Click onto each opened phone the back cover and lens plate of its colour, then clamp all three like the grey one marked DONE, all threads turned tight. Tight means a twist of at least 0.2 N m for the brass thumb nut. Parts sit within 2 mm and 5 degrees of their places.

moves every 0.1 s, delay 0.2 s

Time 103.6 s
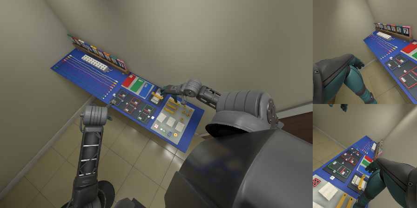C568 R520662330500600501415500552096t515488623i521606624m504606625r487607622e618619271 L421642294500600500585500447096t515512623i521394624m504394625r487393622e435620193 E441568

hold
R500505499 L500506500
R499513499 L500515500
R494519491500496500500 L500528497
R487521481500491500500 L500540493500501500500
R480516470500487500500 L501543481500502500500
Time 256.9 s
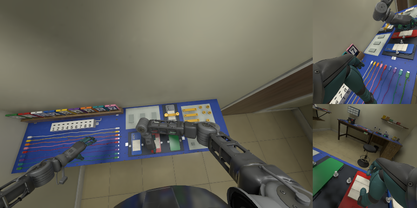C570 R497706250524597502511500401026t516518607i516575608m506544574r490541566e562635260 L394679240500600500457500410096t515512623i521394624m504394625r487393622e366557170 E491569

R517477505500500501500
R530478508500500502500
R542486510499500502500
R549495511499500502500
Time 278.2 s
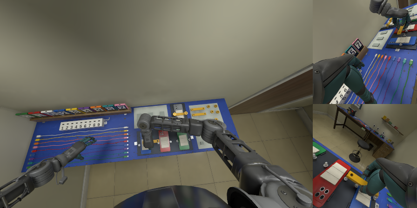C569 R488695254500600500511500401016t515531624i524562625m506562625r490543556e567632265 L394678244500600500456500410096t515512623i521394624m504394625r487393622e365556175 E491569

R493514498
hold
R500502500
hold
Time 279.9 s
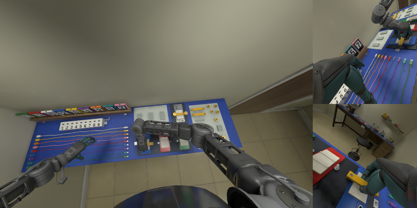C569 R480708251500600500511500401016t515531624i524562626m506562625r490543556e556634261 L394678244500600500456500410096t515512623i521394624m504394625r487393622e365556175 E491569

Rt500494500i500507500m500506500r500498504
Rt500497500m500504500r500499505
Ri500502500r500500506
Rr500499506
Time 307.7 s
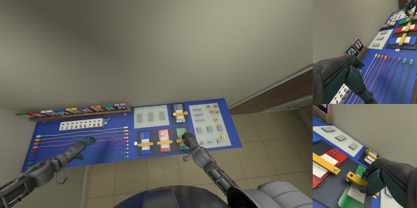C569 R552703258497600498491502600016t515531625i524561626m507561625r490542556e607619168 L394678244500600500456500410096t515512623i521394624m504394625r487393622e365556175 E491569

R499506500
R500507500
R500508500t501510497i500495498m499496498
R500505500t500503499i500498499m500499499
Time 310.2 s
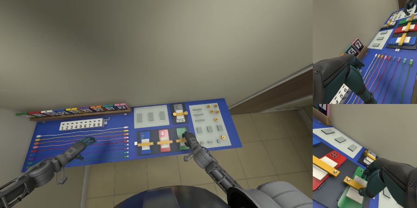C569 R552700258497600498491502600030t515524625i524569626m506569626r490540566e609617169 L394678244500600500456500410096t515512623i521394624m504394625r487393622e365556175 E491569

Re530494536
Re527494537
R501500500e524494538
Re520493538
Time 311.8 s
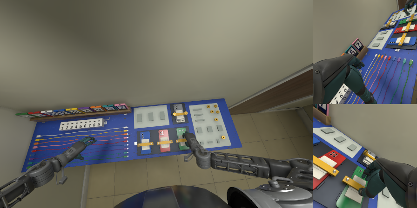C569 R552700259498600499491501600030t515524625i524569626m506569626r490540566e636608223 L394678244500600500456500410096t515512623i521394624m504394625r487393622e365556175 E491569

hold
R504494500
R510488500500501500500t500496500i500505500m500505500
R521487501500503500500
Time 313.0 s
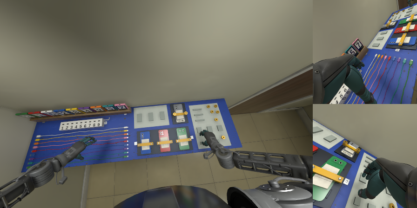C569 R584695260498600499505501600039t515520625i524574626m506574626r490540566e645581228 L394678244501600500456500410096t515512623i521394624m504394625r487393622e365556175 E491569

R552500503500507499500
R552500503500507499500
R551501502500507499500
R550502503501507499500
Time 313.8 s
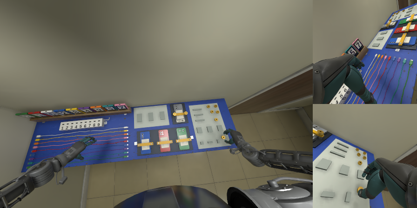C569 R627696263500600500524500597039t515520625i524574626m506574626r490540566e645562231 L394678244501600500456500410096t515512623i521394624m504394625r487393622e365556175 E491569

R506519500
R502510501
hold
hold
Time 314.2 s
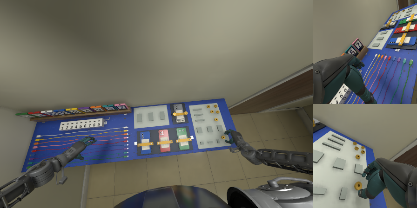C569 R632706263500600500527500596039t515520625i524574626m506574626r490540566e646571229 L394678244500600500456500410096t515512623i521394624m504394625r487393622e365556175 E491569

R500500500
R500501500
R499505501
R498509503500499500500
R498513503
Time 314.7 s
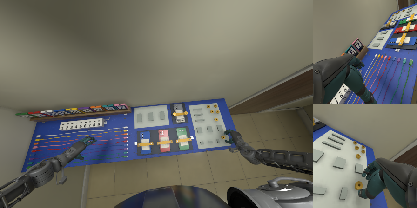C569 R632706263500600500527500596039t515520625i524574626m506574626r490540566e646572229 L394678244500600500456500410096t515512623i521394624m504394625r487393622e365556175 E491569

R499515502
R499513500
R500509500
R500504500
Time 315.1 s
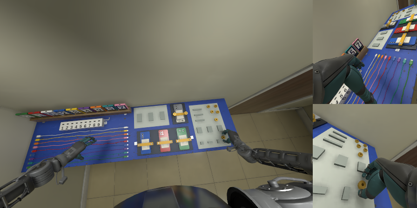C569 R631712264500600500526500597039t515520625i524574626m506574626r490540566e645577228 L394678244500600500456500410096t515512623i521394624m504394625r487393622e365556175 E491569

hold
hold
Rt500507500i500495500m500494500
hold
Rt500507500i500495500m500494500
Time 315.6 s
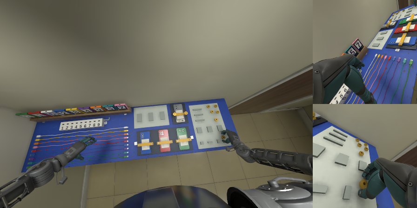C569 R631714264500600500526500597039t515520625i524574626m506574626r490540566e645579227 L394678244500600500456500410096t515512623i521394624m504394625r487393622e365556175 E491569

Rt500506500i500494500m500494500
Rt500505500i500494500m500494500
Rt500505500i500494500m500494500
Rt500503499i500499500m500498499
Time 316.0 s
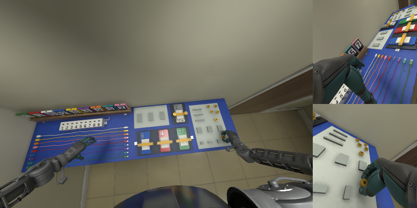C569 R631714264500600500526500597023t515528625i524567626m506566626r490540566e645579227 L394678244500600500456500410096t515512623i521394624m504394625r487393622e365556175 E491569

R500501500t501508498i500498499m500497498
Rt501513496i499496498m500495497r500500497
Rt501516495i499494498m499493497
hold
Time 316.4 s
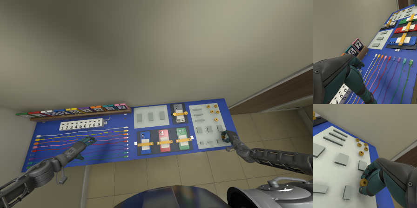C569 R631714264500600500526500597021t515529625i524565626m507565626r490540566e645579227 L394678244500600500456500410096t515512623i521394624m504394625r487393622e365556175 E491569

Rt501512497r500500497
Rt500509498i499495499m500494498
Rr500500497
Rr500500497
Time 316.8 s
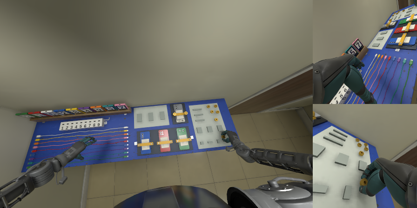C569 R631714264500600500526500597020t515530624i524565625m506565625r490541562e645580227 L394678244500600500456500410096t515512623i521394624m504394625r487393622e365556175 E491569

R500497500
R500491500r500501497
R499483500500499500500
R498474500
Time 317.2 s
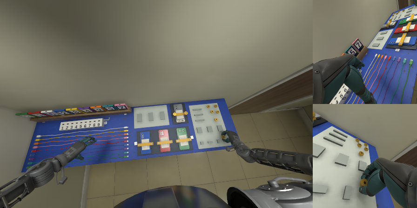C569 R631713264500600500526500597021t515529625i524564625m506565625r490541558e645579228 L394678244500600500456500410096t515512623i521394624m504394625r487393622e365556175 E491569

R493468499500497500500r499501499
R486463499500494500500
R475469498500490500500t500512497r500501499
R464483497500486500500t500513497i499495499m500493498
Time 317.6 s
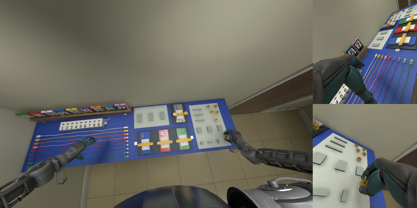C569 R629702264500600500522500597021t515529625i524564625m506565625r490542556e646569229 L394678244501600500456500410096t515512623i521394624m504394625r487393622e365556175 E491569

R456495497500483500500t501514496i499494499
R452500497500481501500i499494498
R452500497500480501500m500492497
R452500497500480500500t501509497i500495498m500494497
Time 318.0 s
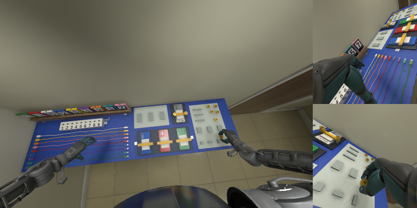C569 R613695263501600500502499600020t515530625i523564626m506565626r490543556e645563231 L394678244500600500456500410096t515512623i521394624m504394625r487393622e365556175 E491569

R452500496500481500500m500494498
R452500497500481501500i500496499
R452500497500481501500t500511497
R451500497500481500500
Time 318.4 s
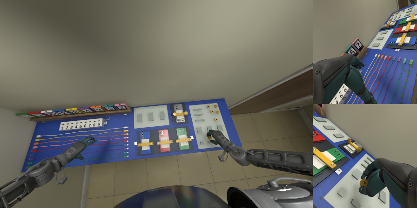C569 R593695261501600501473500596020t515529624i524564625m506565626r490543556e646569230 L394678244500600500456500410096t515512623i521394624m504394625r487393622e365556175 E491569

R451500497500481500500
R452499497500481501500
R452499497500480501500
R452500496500480500500
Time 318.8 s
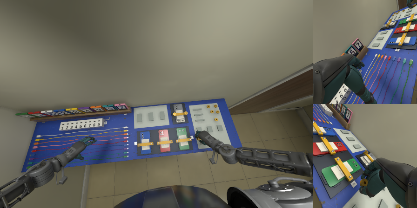C569 R573695260500600501448500585020t514529624i524564625m506565626r490543556e645578229 L394678244500600500456500410096t515512623i521394624m504394625r487393622e365556175 E491569

R451500496500480500500t502510498i499496499
R452500497500481500500e489531509
R452499497500481500500e486531514
R453499497500480500500t501512497i499495499m500493497e483531517
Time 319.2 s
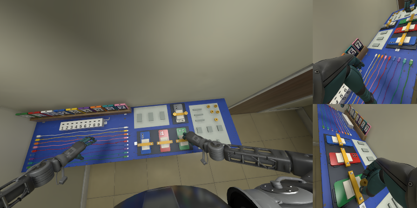C569 R552695259500600500426500567020t515529624i524564625m506565626r490543556e642591228 L394678244500600500456500410096t515512623i521394624m504394625r487393622e365556175 E491569

R452500496500480500500t500510498i499496499m500494498e481531520
R453500497500480500500i499495499e477530524
R452500497500480500500t501511497e473529527
R452500497500481500500t501512496m500493497e470526530
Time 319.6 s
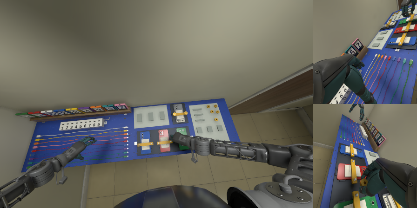C569 R532695257500600500410500544020t515529625i524564625m506565626r490543556e635604235 L394678244500600500456500410096t515512623i521394624m504394625r487393622e365556175 E491569

R452499496500481500500t501514496i499494498e466523532
R453499497500481500500e463520534
R453500497500481500500e460517534
R452500497500481501500e456514534
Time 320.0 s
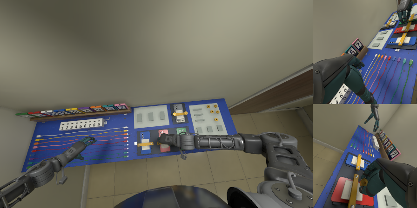C569 R512695256501600501402501517020t515530624i524564625m507565626r490543556e623615248 L394678244500600500456500410096t515512623i521394624m504394625r487393622e365556175 E491569

R452500497500481501500
R453500497500481500500
R453499497500481500500
R452499497500481500500
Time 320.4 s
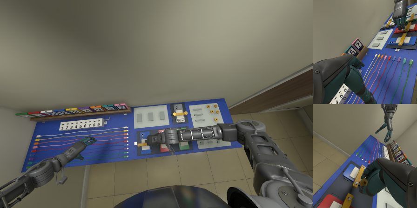C569 R492695255500600501401500489020t515529624i524564625m507565625r490543556e604621262 L394677244500600500456500410096t515512623i521394624m504394625r487393622e365556175 E491569

R455502497500482500500
R460506497500484500500
R470510497500488500500
R481513499500493500500
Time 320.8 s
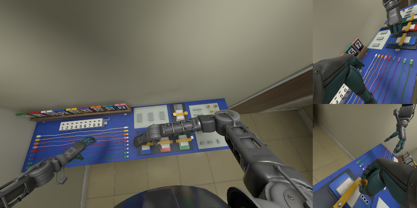C569 R472696253500600501407501463020t515529624i524564625m507565625r490543556e582622273 L394677244500600500456500410096t515512623i521394624m504394625r487393622e365556175 E491569

R491512500500497500500
R498507500t501510498i499496499m499494498
hold
hold
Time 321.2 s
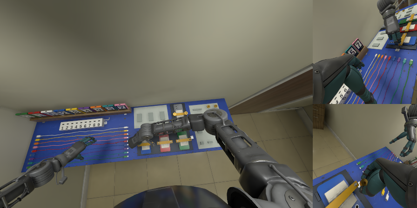C569 R465701253501600501411501454020t515529624i524564625m507565625r490543556e569623275 L394677244500600500456500410096t515512623i521394624m504394625r487393622e365556175 E491569

Rm500495498
R501501498t501513497i499495499m500494498
R504503494499500501500t501513496
R506505491m500493497
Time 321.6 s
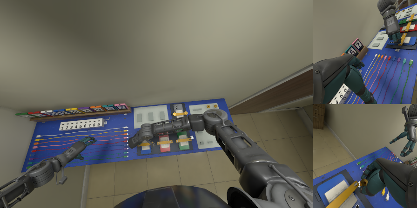C569 R465701253500600501411501454020t515529625i523564625m506565625r490543556e569623275 L394677244500600500456500410096t515512623i521394624m504394625r487393622e365556175 E491569

R506507492i499494498
R503507495
R501506499
R500504500500509500500
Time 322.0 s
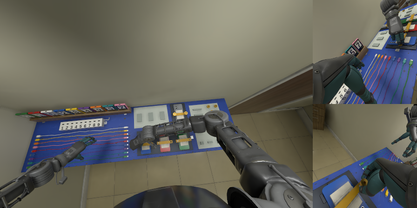C569 R467703250499600500411500454020t515530624i523564625m506565625r490543556e571624273 L394677244501600500456500410096t515512623i521394624m504394625r487393622e365556175 E491569

R499502499500525500500
R499501498499537500500t500516495i499493498m500492497
R499501498499544500500t501518495
R499500500500548499500i499493498m500491497
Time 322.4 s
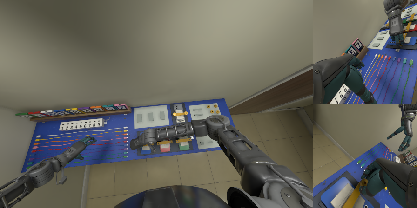C569 R467704250499600500403499475020t515529624i523564625m506564625r490543556e574628269 L394678244501600500456500410096t515512623i521394624m504394625r487393622e365556175 E491569

R500500501500552499500
R500500502501556500500i499492498e492527426
R501501501501534500500t501509498i500496499m500495498
R501501500501491500500t500499500i499500500m500499500
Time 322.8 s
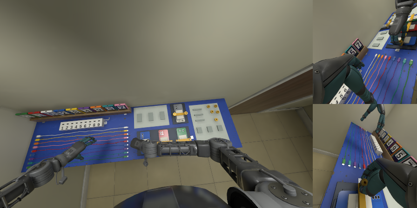C569 R467704250500600499410501544020t514530624i523564625m507565625r490543556e579642244 L394677244501600500456500410096t515512623i521394624m504394625r487393622e365556175 E491569

R503501503501459500500t500498500i500502500m500502500
R503501502501449500500t500496500i500504500m500505500
R502501500500450501500t500494500i500507500m500507500r500499502
R500499501499454501500m500505500r500499505
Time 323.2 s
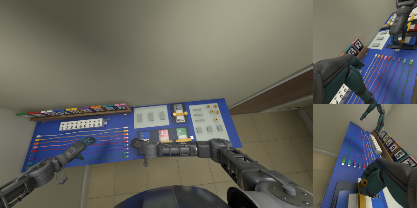C569 R467704250500600500404500527024t515527625i523565625m507566626r490543556e580642243 L394678244501600500456501410096t515512623i521394624m504394625r487393622e365556175 E491569

R501499502499457500500t500497500i500503500r500499505
R500500502500459500500m499500500r500499506
R500500501500459500500r500499505
R500499501499458500500r500499505
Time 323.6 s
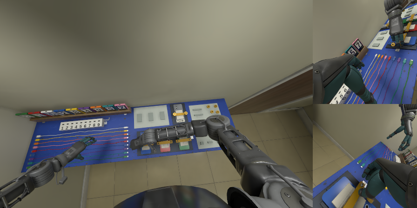C569 R467705250500600500407500462034t515522625i523571625m507572626r490541560e574628269 L394678244500600500456500410096t515512623i521394624m504394625r487393622e365556175 E491569

R499499500499455500500
R499499499499452500500
R498499499499464501500
R499499500
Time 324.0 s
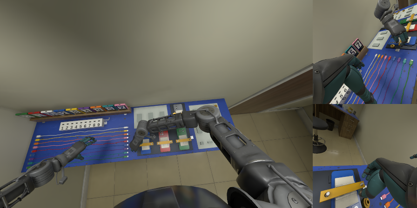C569 R467705250500600500447500415034t515522625i524571625m506572625r490540566e560619278 L394678244500600500456500410096t515512623i521394624m504394625r487393622e365556175 E491569

R501500500500496500500
hold
hold
R500495500
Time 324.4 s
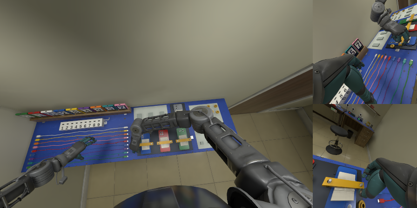C569 R467704250499600499469499405034t515522625i524571625m506572625r490540566e552619277 L394678244501600500456500410096t515512623i521394624m504394625r487393622e365556175 E491569

R500491500
hold
R500498500
hold
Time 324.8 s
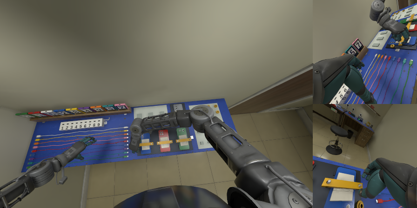C569 R467702250499600499469499405034t515522625i524571625m506572625r490540566e552618277 L394678244501600500456500410096t515512623i521394624m504394625r487393622e365556175 E491569

hold
Ri500501500
Rt500497500i499505501m500496498
Rt500486501i497517502m499483487
Rt500474500i495527500m499474469
Rt501470498i495528497m500477459
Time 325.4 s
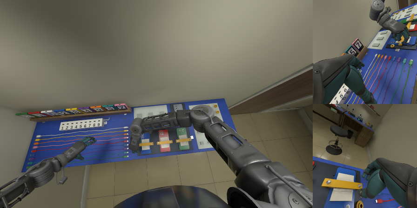C569 R467702250499600499469499405035t515522625i523572626m506571625r490540566e553618278 L394678244500600500456500410096t515512623i521394624m504394625r487393622e365556175 E491569

Ri494518496m501489467
Rt500488498m501498480
Rm501500491
Rt500499500m500500495
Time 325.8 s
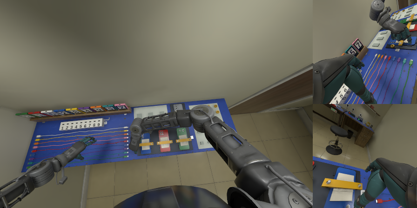C569 R467702250499600499469499405066t515492624i517603624m505543584r490540566e553618278 L394678244500600500456500410096t515512623i521394624m504394625r487393622e365556175 E491569

hold
Rt500504501i500493502m500500499
R501500502500499501500t500512501i500481502
R501501504500496503500t500511501
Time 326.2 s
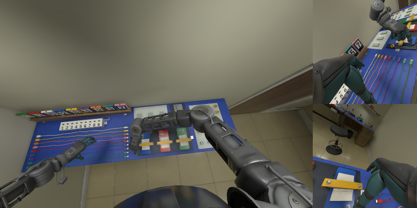C569 R467702250499600499469499405072t515488623i515605623m506544574r490540566e553618278 L394678244500600500456500410096t515512623i521394624m504394625r487393622e365556175 E491569

R502502508500493507500t500513500i500487500
R502502510500490510500t500512500i500489500
R503502512500489511500t500513500i500488500
R502503513501488512500t500513500i500489500
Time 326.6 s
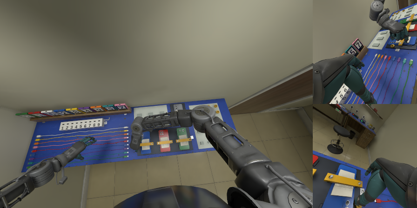C569 R467702252492600499476497403048t515502624i515585625m506544574r490540566e554619278 L394678244500600500456500410096t515512623i521394624m504394625r487393622e365556175 E491569

R502504514501487513500t500511500i500495500
R503503514502487513500t500502500i500496500
R503503513502488512500t501515498i502482496m500500498r500500498e506499502
R502503512502490511500t500503500i500499500m500501500r499500500
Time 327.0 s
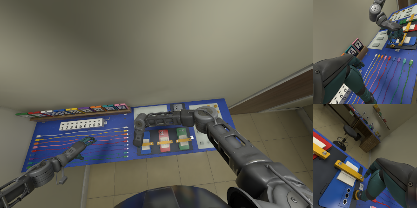C569 R468703257475597497495496400027t515517624i515574625m506543574r490540566e557620277 L394678244501600500456500410096t515512623i521394624m504394625r487393622e365556175 E491569

R501502509502492508500t500501500i500501500m500500501r500500501
R501501505502495505500t500497501i499509502m500500501r500500501
R500501503501497503500
hold
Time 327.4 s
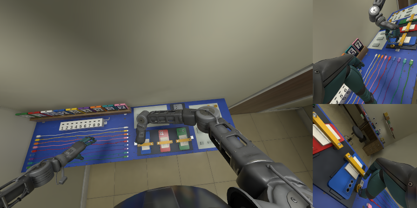C569 R468704262462593496509499400021t515521624i516570625m506544574r490540566e559620277 L394677244500600500456500410096t515512623i521394624m504394625r487393622e365556175 E491569

R500500500500500500500
hold
R500501500
R498506500
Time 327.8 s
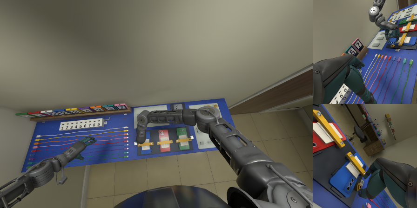C569 R468704262461592496510500401023t515521625i515573626m506544574r490540566e560620277 L394677244500600500456500410096t515512623i521394624m504394625r487393622e365556175 E491569

R495513499
R494516499500501499500
R494515500
R495512500
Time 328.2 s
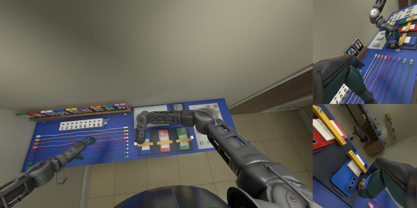C569 R467708262461592496510500400022t515521625i515573626m506544574r490540566e558621276 L394677244500600500456500410096t515512623i521394624m504394625r487393622e365556175 E491569

R496509500501500500500
R498506499
hold
Rt500506500i500494500
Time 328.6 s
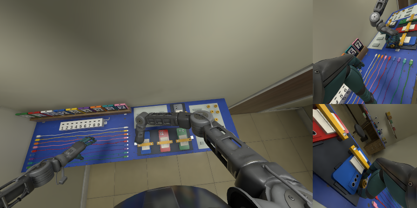C569 R465712262462592497509500400022t515521625i515572626m506544574r490540566e553623273 L394677244500600500456500410096t515512623i521394624m504394625r487393622e365556175 E491569

hold
Rt500506500i500494500
Rt500505500i500493500
Rt500505500i500492500
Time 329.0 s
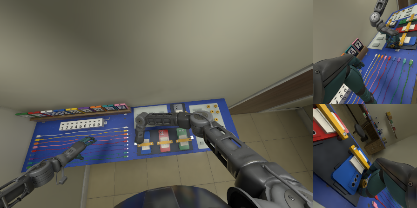C569 R465712262461592496509500400017t515525625i515570626m506543574r490540566e553624273 L394677244500600500456500410096t515512623i521394624m504394625r487393622e365556175 E491569

Rt500505500i501492500
Rt501501500i501495499
R500502501t501506498i502491497m500500499r500500499
Rt501510497i502487496m500500497r500500497
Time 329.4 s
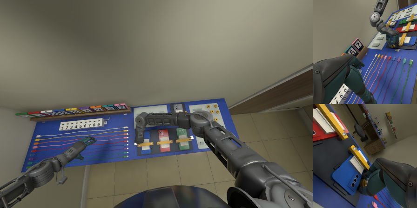C569 R465712262461592496510500400012t515528625i515566627m506543574r490540566e553624273 L394677244501600500456500410096t515512623i521394624m504394625r487393622e365556175 E491569

Rt501513496i502486496
R501501501m500500497r500500497
R501497501m500500497r500500497
R501492501m500500497
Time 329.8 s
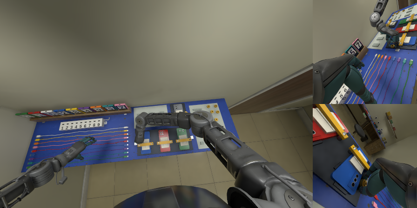C569 R465712262461592496509500400011t515529624i515565626m506544572r490540563e553624273 L394677244500600500456500410096t515512623i521394624m504394625r487393622e365556175 E491569

R500488500t501508498i502490497m500500497r500500497
R500488500t501505499i501493498m500500497r500501497
R500493500t501506499m500500497
R500497500r500501499
